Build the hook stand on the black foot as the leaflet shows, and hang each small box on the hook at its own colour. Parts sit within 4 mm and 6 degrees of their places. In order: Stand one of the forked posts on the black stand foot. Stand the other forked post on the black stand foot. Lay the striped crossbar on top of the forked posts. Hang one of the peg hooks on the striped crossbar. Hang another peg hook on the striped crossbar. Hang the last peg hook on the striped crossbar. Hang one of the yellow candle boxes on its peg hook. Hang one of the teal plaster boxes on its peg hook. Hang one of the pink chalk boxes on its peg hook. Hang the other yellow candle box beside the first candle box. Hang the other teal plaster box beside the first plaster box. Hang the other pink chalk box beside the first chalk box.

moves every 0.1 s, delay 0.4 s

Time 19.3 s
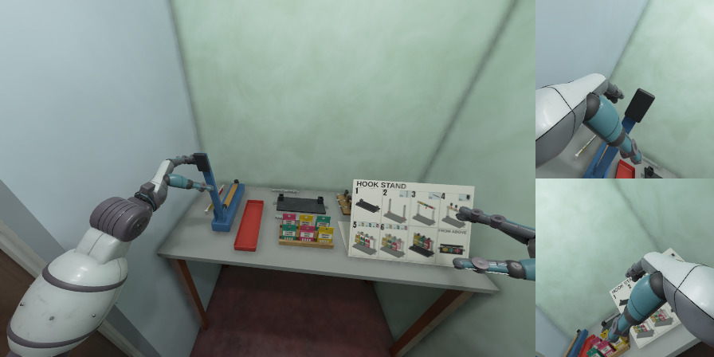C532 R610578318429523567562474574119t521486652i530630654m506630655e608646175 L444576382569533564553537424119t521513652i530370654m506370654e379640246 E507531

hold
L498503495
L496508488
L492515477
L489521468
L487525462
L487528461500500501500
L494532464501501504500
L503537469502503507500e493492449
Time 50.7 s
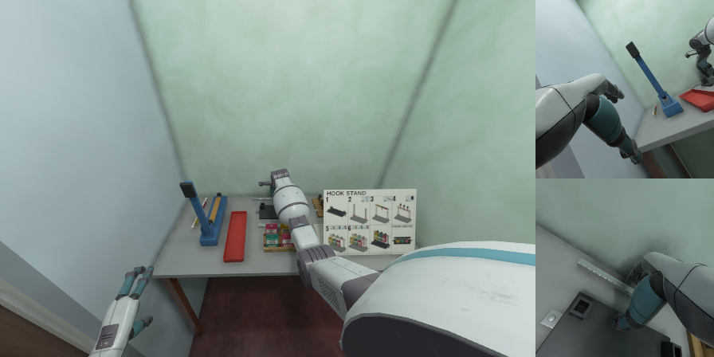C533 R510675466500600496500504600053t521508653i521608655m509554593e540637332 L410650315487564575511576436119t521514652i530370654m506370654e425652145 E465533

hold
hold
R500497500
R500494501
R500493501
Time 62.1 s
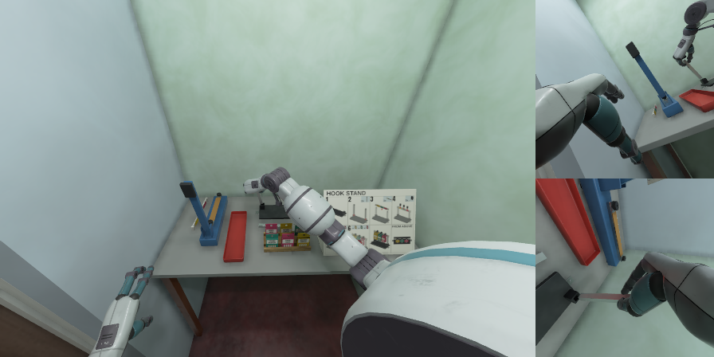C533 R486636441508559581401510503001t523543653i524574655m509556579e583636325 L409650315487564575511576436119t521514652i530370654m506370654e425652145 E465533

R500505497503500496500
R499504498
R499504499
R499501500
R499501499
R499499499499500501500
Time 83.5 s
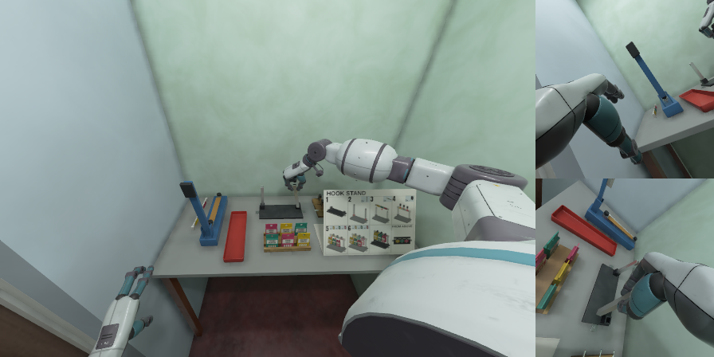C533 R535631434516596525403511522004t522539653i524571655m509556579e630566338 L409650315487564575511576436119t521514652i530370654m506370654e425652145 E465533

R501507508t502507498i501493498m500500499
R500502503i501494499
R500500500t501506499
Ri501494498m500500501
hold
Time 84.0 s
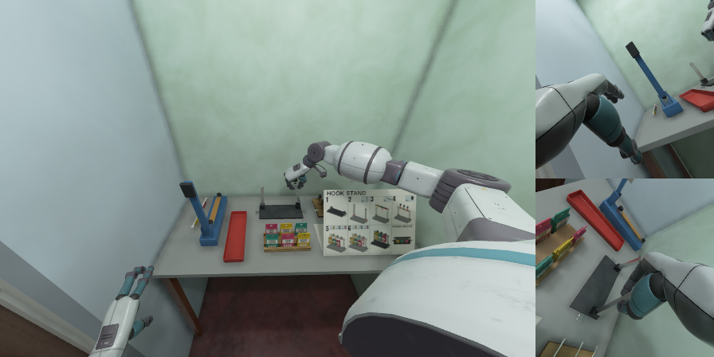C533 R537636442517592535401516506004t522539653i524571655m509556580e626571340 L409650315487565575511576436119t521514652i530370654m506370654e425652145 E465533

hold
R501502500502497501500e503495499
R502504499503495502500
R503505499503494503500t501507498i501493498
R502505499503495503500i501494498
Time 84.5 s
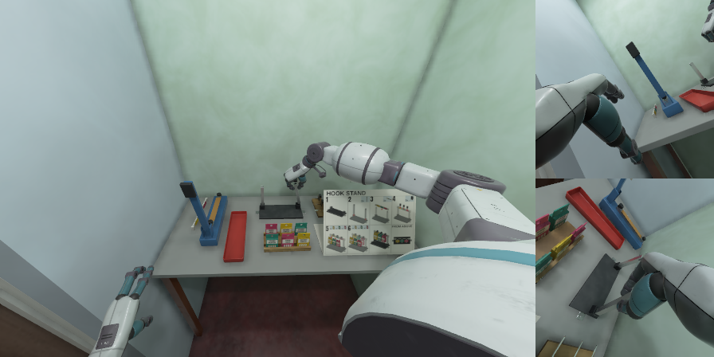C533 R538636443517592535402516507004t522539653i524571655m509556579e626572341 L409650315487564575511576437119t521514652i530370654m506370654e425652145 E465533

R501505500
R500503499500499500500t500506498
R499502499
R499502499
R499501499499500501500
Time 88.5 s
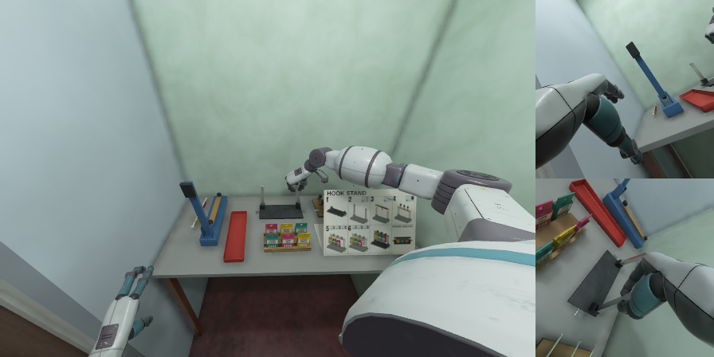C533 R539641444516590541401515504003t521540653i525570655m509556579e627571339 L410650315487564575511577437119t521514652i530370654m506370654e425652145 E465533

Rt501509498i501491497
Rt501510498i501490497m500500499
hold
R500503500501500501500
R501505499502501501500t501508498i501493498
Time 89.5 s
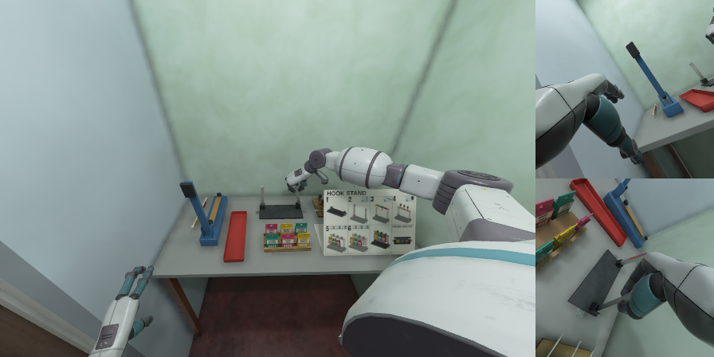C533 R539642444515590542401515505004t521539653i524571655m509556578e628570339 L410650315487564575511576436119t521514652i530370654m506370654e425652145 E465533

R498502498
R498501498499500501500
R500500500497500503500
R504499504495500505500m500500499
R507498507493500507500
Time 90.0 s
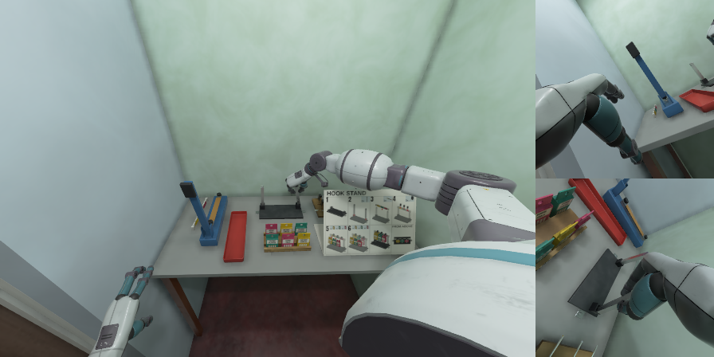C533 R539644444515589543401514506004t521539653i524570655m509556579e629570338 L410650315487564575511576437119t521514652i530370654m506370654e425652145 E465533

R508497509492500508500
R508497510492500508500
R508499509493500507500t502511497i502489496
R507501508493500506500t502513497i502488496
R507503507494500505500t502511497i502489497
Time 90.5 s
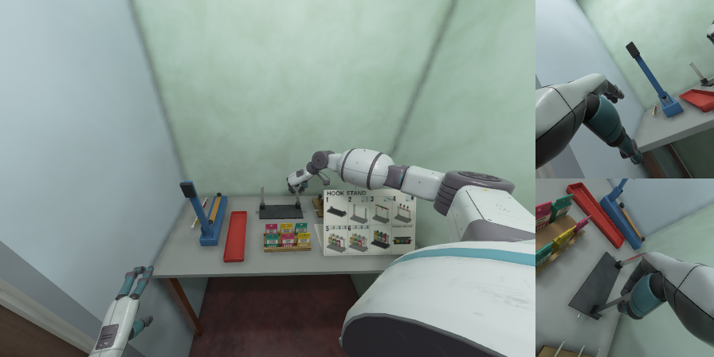C533 R540643444509592537400507505004t521539653i524570655m509556578e628571338 L410650315487564575511576437119t521514652i530370654m506370654e425652145 E465533

R506505506496500504500t501510497i501491497
R505509505497500503500
R505511504498500502500
R503512503t501506499i501494498
R501511501m500500501
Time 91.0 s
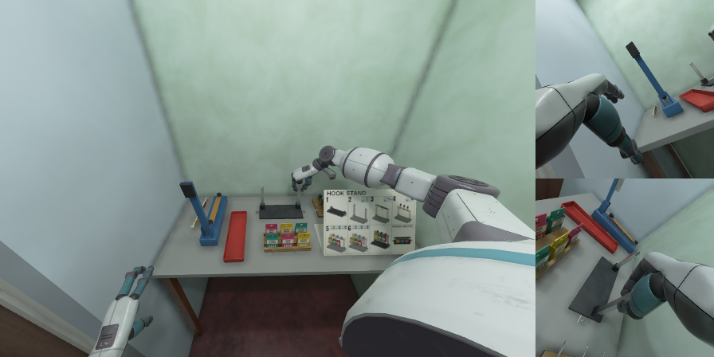C533 R544643448497597525400496505003t521539653i524570655m509556578e624576340 L410650315487564575511576436119t521514652i530370654m506370654e425652145 E465533

R500508500
R500504500
Rt501507498
R500503500t501509498i501492498
Rt502510497i502490497
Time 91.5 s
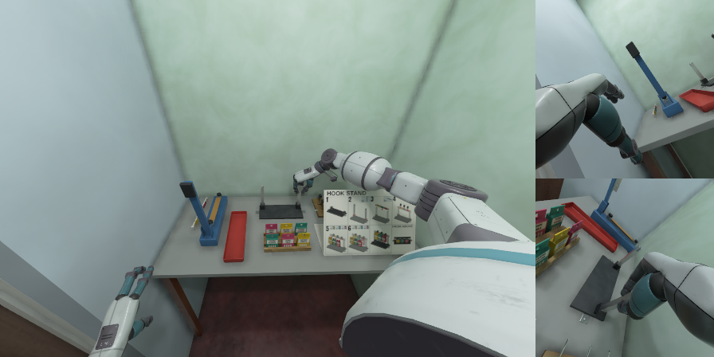C533 R545649450493597521400492505004t521539653i524571655m509556578e621580341 L410650315487564575511576436119t521514652i530370654m506370654e425652145 E465533

R500502500t502511497i502489496
Rt501509498i501491497
Rt500503499i500497499
R500500500t500499500i500501500
Ri500501500
R500498500t500499500i500501500
R500493500t500499500i500501500
R500486500t500497500i499503500e503491501
R500475500t501494500i499509500m500499503e504487501
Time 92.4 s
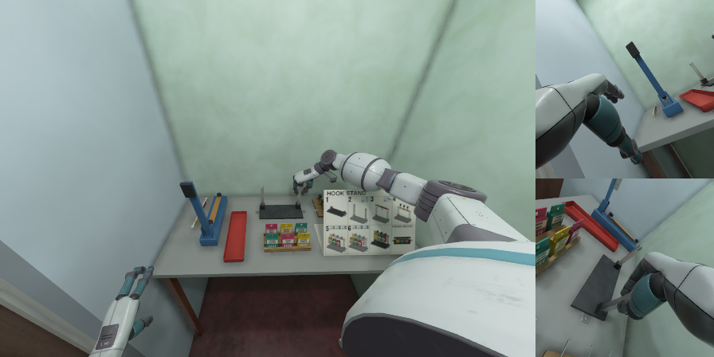C533 R545649450494597522400493505005t521538653i524571655m509556579e621580341 L410650315487564575511576436119t521514652i530370654m506370654e425652145 E465533

R500467501t501493500i499511500m500500505e504486501
R495461500t501496500i499508500m500499508
R487462500t500499500m500499504
R470471501499500500500t500502500m499497506
R453485501m499498505
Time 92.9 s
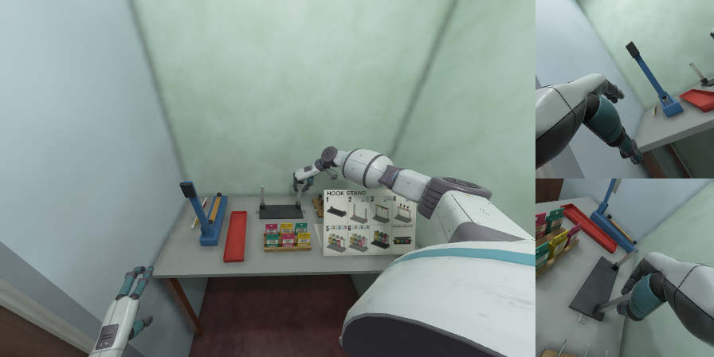C533 R545644450494597522400493505011t521535653i524576655m509556580e623577341 L409650315487564575511576436119t521514652i530370654m506370654e425652145 E465533

R444493501t500501500m499500506
R443493501500501500500m500501502
R443494499m500501502e471508517
R444496498m500501501
R444498497500500500500
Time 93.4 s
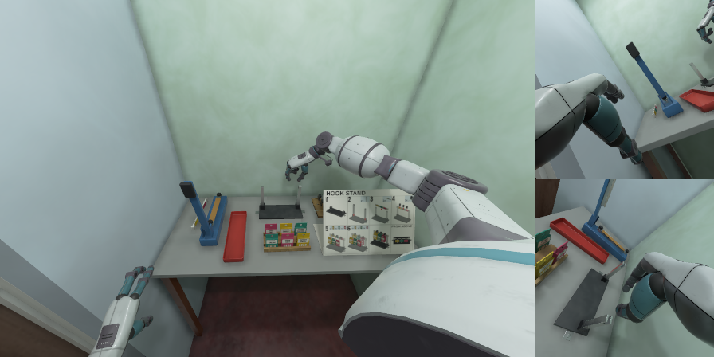C533 R533628450494598521400493505016t521532653i523584655m508553590e618575345 L409650315487564575511576436119t521514652i530370654m506370654e425652146 E465533

R444501497499501500500
R444504496
R444504495500501500500
R444505494500501500500e464506512
R444507493500501500500e463505511
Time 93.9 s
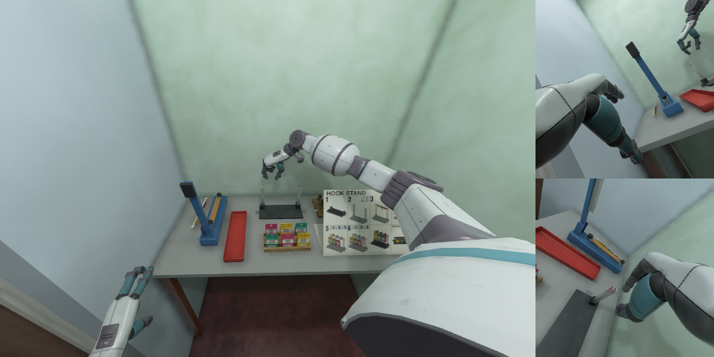C533 R503625450494598520400493506016t521532653i523584655m508554593e602581354 L409650315487564575511576437119t521514652i530370654m506370654e425652146 E465533

R445508493500501500500
R445510493500501500500
R445511494499501500500
R446513493499502499500
R447515494
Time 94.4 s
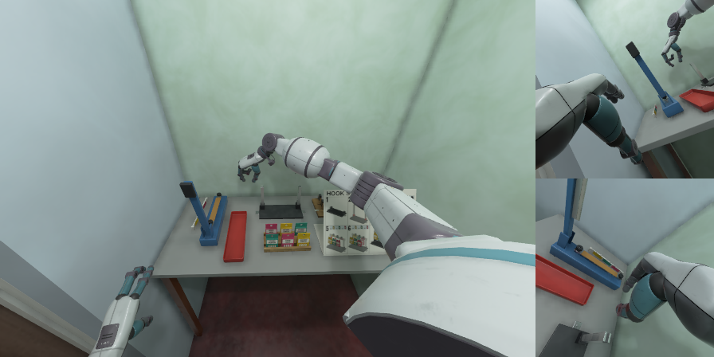C533 R473627447495598519401494508016t521532653i523584655m508554593e582585361 L409650315487564575511576436119t521514652i530370654m506370654e425652146 E465533

R447518494500501500500e456505502
R448522494500501500500
R450525496500502500500
R453530496
R455534498500501500500
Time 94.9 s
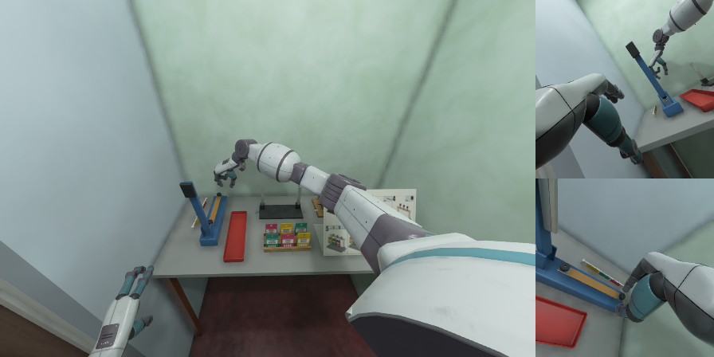C533 R444634444497599517401495511016t521532653i523584655m508554593e558589364 L409650315487564575511576436119t521514652i530370654m506370654e425652145 E465533

R458537498500502500500
R460538498500502500500
R469540498500501500500
R479540498
R492534499501501500500
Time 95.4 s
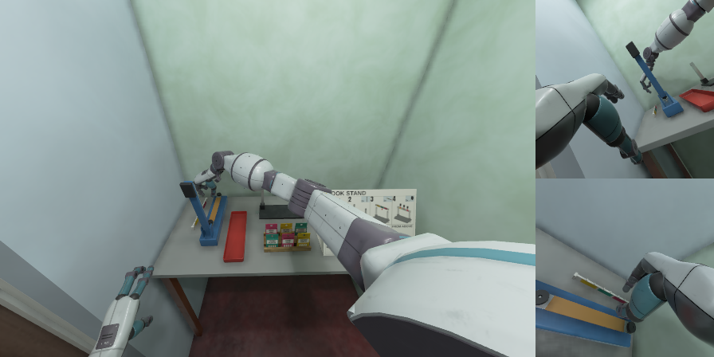C533 R417648442497599515401496513016t521532653i523584655m508554593e531593362 L409650315487565575511576436119t521514652i530370654m506370654e425652145 E465533

R500523499
R503512501
R502505500
R501502500
hold
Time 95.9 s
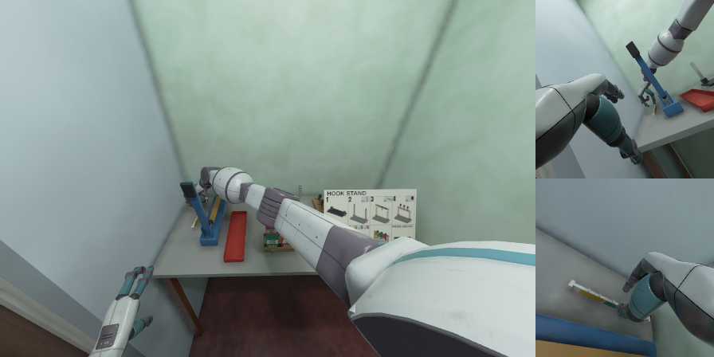C533 R403668440498599513401496515016t521532653i523584655m508554593e509596354 L410650315487565575511576436119t521514652i530370654m506370654e426652145 E465533

hold
hold
hold
hold
R500505500t500502500i500498500
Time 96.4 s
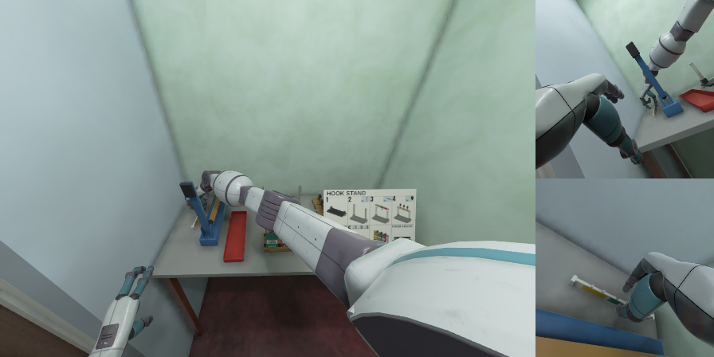C533 R403671441498599514401496515016t521532653i523584655m508554593e508597353 L409650315487564575511576436119t521514652i530370654m506370654e425652145 E465533

R501510501t500505500i501494500
R501512501
R500510501t500504500i501494500
R499508500t500504500i501494500
R500505500i500495500
R501502500t499504500i500494500
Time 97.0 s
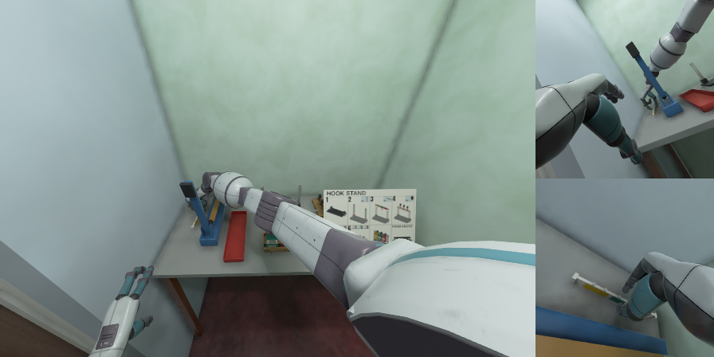C533 R404674441498599514401496515012t522535653i523580655m508554593e507598353 L410650315487564575511576436119t521514652i530370654m506370654e425652145 E465533

Rt499504500i500494500
Rt500504500i501494500
Rt500504500i501494500
Rt500505500
Rt500501500
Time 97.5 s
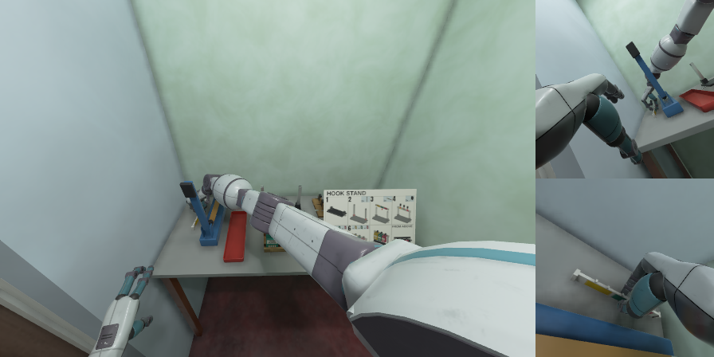C533 R404676441498599514401496515002t521541653i524572655m508554593e504598352 L409650315487564575511576437119t521514652i530370654m506370654e425652145 E465533

R500499500t501506498i501492497m500500498
R500492500t501513495i502485494m500499496
R501481501t502518494i503482493e515496509
R504468502500502501500m500500496e527494513
R509460503500505502500m500500496e536494515
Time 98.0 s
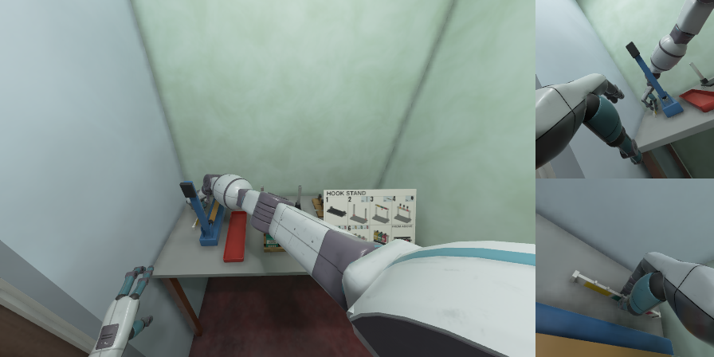C533 R404676441498599514401496515000t521544654i525567656m508554593e504598352 L409650315487564575511576437119t521514652i530370654m506370654e425652145 E465533

R517455506500509502500m501500496
R523452508500512502500m501500496
R525452509500514503500
R525453508501514503500m500500496
R527454508501514503500
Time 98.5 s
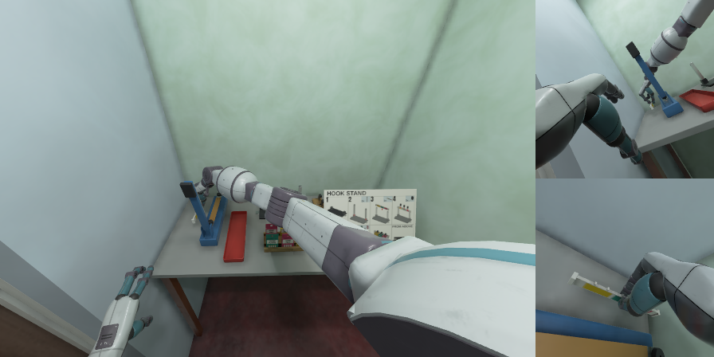C533 R406662442497599515402494520000t521545653i525565655m508554587e515596356 L410650315487564575511577437119t521514652i530370654m506370654e425652145 E465533

R528455508501515503500t503517494m500501497
R533458507501516503500e538487506
R537462505501516503500e541489504
R542467503501517503500m500501498e543493501
R546476500501518503500e543497498
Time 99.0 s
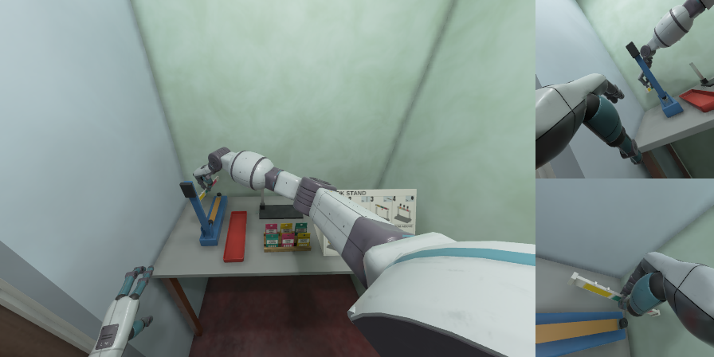C533 R420637446496598518411488545000t521545653i525565655m509554581e539591363 L410650315487564575511577437119t521514652i530370654m506370654e425652145 E465533

R549482498502518503500
R551488496503518502500
R553498495502518502500
R553501495502518502500
R554503496503518501500
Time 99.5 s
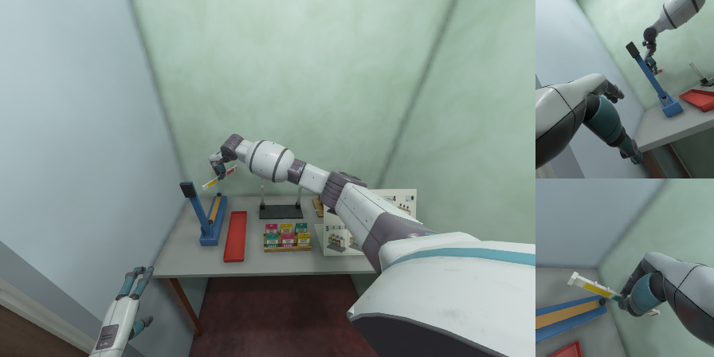C533 R442619448496597522431481570000t521545653i525565655m509556578e561587365 L409650315487564575511577437119t521514652i530370654m506370654e425652145 E465533

R553505497503518501500e537498488
R553506499503518501500e534496489
R552506502503519501500e529497489
R550508505503519500500
R549508508503518500500
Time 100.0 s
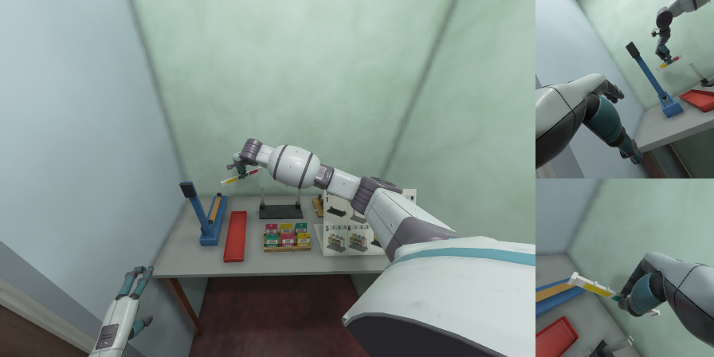C533 R471618446499596528459474587000t521545653i525565655m509556578e584588359 L409650315487564575511577437119t521514652i530370654m506370654e425652145 E465533

R548511509503518500500
R547511510503518500500
R543514508503516499500e513499493
R537518505502512499500e513498493
R526519501501507499500
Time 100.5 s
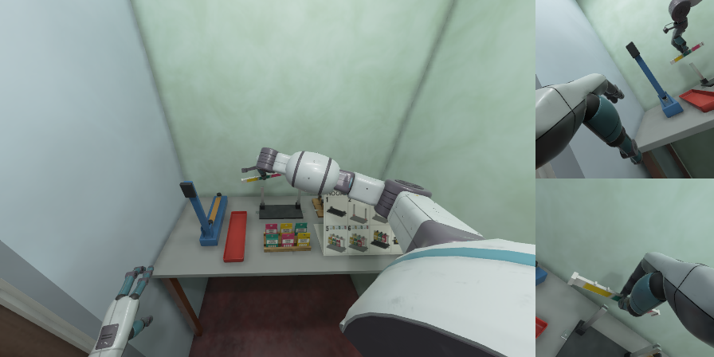C533 R498621448506594533491467594000t521545653i525565655m509556578e600587353 L409650315487564575511576436119t521514652i530370654m506370654e425652145 E465533

R515516498
R507509498
R502503500
R500501500
hold
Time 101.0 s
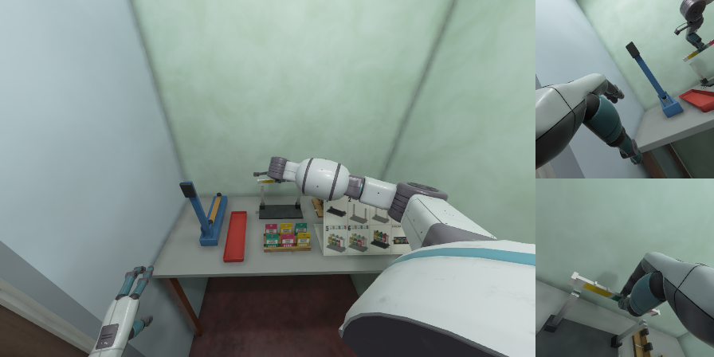C533 R517629450513593535511463592000t521545653i525565655m509556578e608586348 L409650315487564575511576436119t521514652i530370654m506370654e425652145 E465533

hold
hold
R500503499502502501500
R500506499504504501500
R500508499504504501500
R500507500503504501500
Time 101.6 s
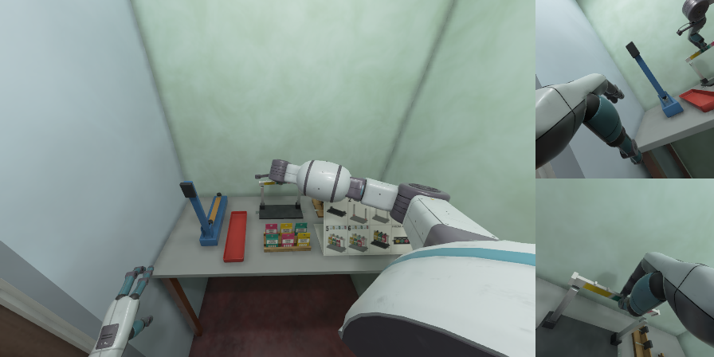C533 R518630450513593535511463592000t521545653i525565655m509556578e609587348 L409650315487564575511576436119t521514652i530370654m506370654e425652145 E465533

R500506500502502501500
R500505499
R500503498
hold
R500501498499500500500
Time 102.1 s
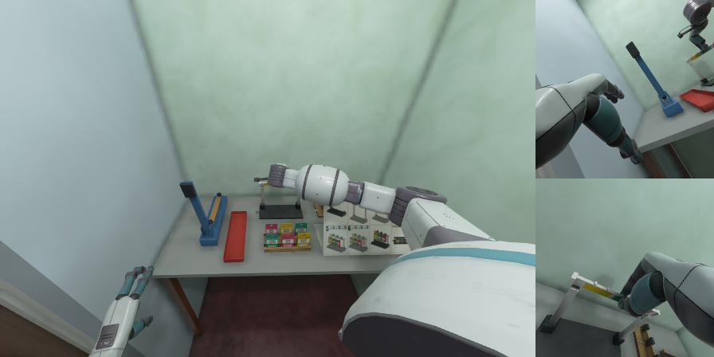C533 R519633450514591539517459590000t521545653i525565655m509556578e608589347 L409650315487564575511576436119t521514652i530370654m506370654e425652145 E465533

R500500499497501500500
R500500502493500500500
R500501504488500500500
R500502506485500499500
R499502506485500499500
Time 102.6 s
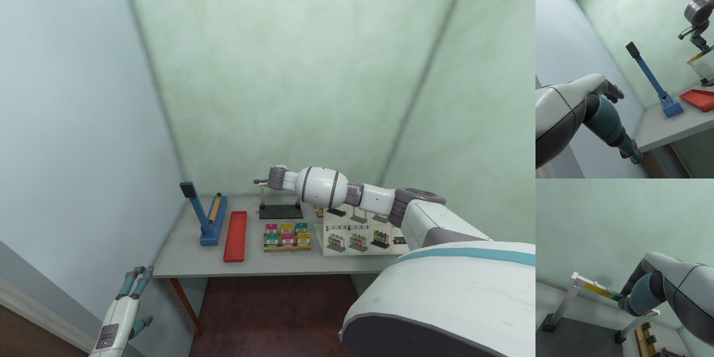C533 R518635449513591539517459590000t521545653i525565655m509556578e608590347 L409650315487564575511576436119t521514652i530370654m506370654e425652145 E465533

R499502506487500500500
R499502505490500500500t504517494
R500504502494500500500
R500506500
R500506500e501498500
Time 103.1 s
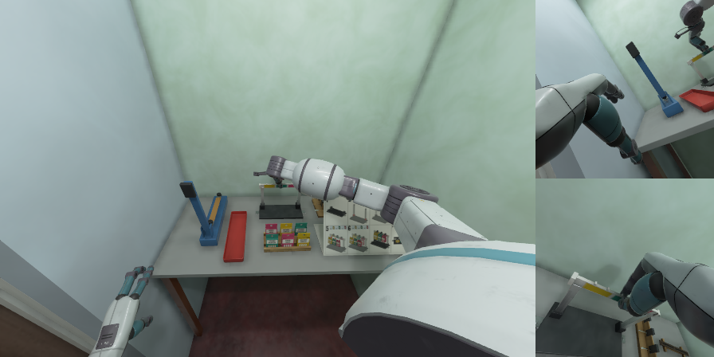C533 R519636451515597519517478596000t521545653i525565655m509556578e603589350 L409650315487564575511576436119t521514652i530370654m506370654e425652145 E465533

R500505500
hold
hold
hold
Rt503513496i502487495
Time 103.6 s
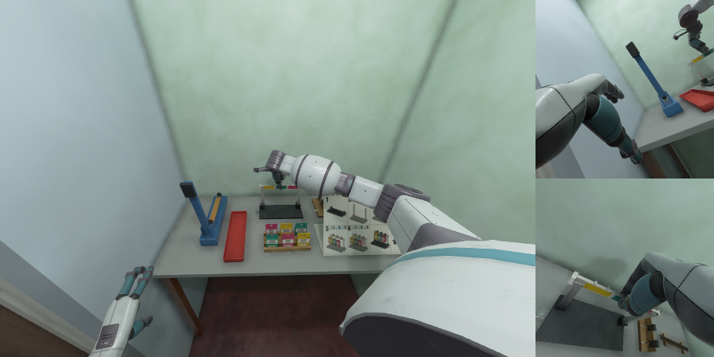C533 R518638451514598509517488598000t521545653i525565655m509556578e600589352 L409650315487564575511576436119t521514652i530370654m506370654e425652145 E465533

Rt501504499i501496499
Rt500499500i500501500
hold
Rt500499500
Ri500501500
Rt500497500i499503500
Rt501493500i499509499m500499504
Rt501490500i499513499m500498508
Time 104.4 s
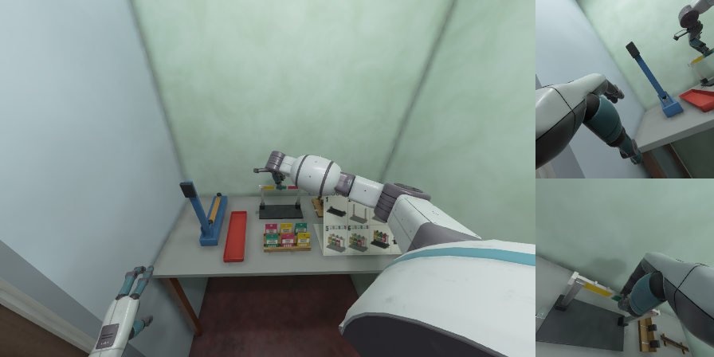C533 R518639452514598510517488598000t521544653i525567655m509556578e600589352 L409650315487564575511576436119t521514652i530370654m506370654e425652145 E465533

Rt500489500i498513499m500500507
Rt500493500i499508500m500500503
Rt500498500m499498505
Rt500501500m499498505
hold
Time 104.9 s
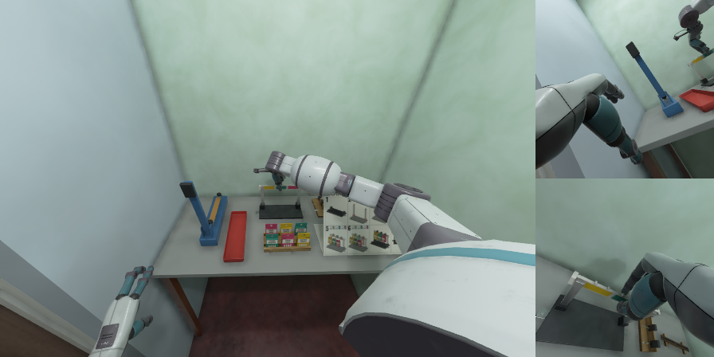C533 R518639452514598510517488598010t522535653i524578654m509554584e600589352 L409650315487564575511576436119t521514652i530370654m506370654e425652145 E465533

Rm500501502
R500495500t500501500m500501502
R500489500m500501502
R499478497500499500500m500501502
R496471491501498500500
R489474475505496500500
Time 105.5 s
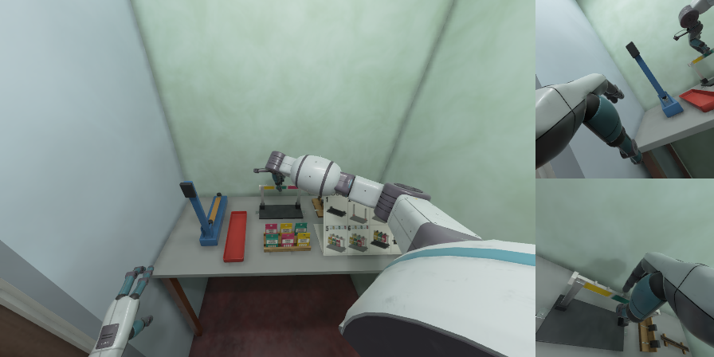C533 R518639452514598510517488598015t521532653i523583654m508553590e600589352 L409650315487564575511576436119t521514652i530370654m506370654e425652145 E465533

R482483458507494500500
R478489449508492500500
R478490449508492500500e516496493
R477492448509492501500e513497494
R478494448509491501500e511500493
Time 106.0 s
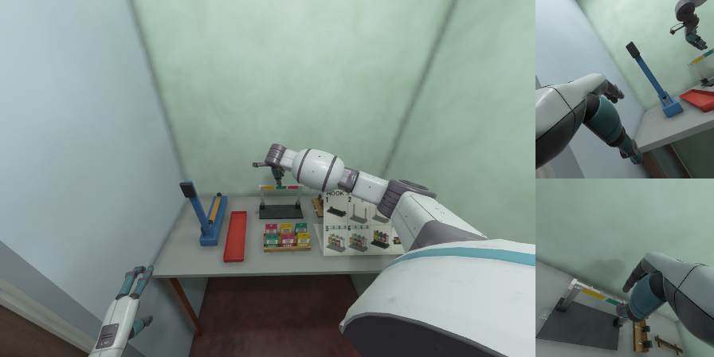C533 R516628447514598514514484598015t521533653i523583654m508554593e603586351 L409650315487564575511577437119t521514652i530370654m506370654e425652145 E465533

R479497447510490501500e511502492
R480500447511489502500e510503491
R481506446511488503500e512506489
R482508447512488504500e511507489
R485514449513488504500
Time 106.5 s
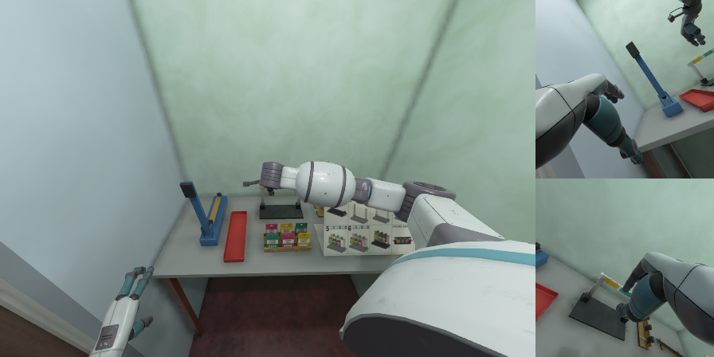C533 R504623420510594532500468595015t521533653i523583654m508554593e612585347 L410650315487564575511576437119t521514652i530370654m506370654e425652145 E465533

R486517451513487505500
R487520452513487505500
R488523453513487506500
R488527453513487506500
R488529453512487507500e504520484
